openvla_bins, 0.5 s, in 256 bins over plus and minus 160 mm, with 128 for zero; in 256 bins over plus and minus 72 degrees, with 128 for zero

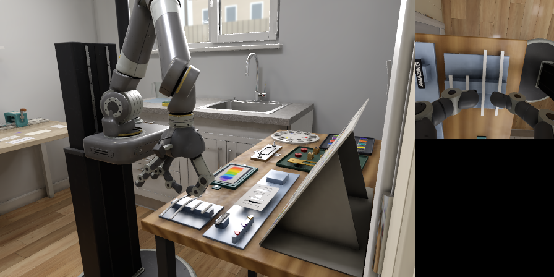R -59 137 737, 2 97 26, -86 -12 50, 16, tips 0 -21 158, 30 124 157, 0 18 160, -30 124 157. Camera 379, -2 -97 -26

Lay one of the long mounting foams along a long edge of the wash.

131 147 137 128 128 128 26 128 128 128 128 128 128 128 128 128 128 128 128
